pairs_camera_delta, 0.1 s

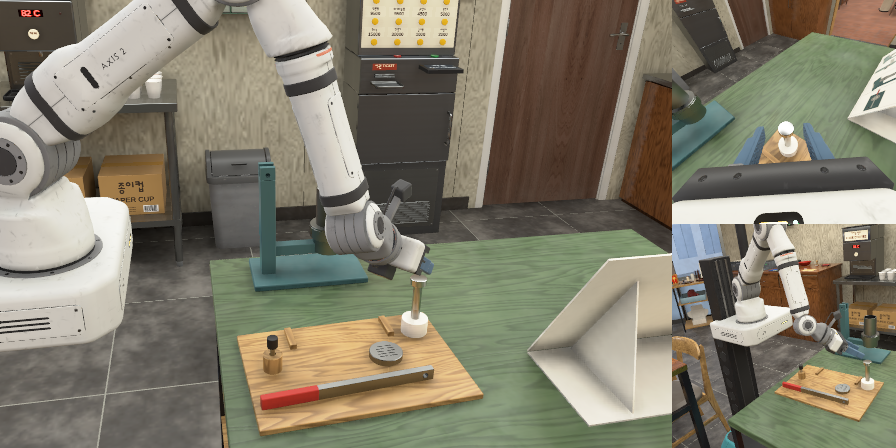R 127 65 1077, 45 26 86, 82 26 -51, 54. Base. Camera 1465, 3 -91 -41

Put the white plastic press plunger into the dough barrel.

position x=+2 y=+2 z=+4 | base forward=+0 left=+0 turn_left=+0.0
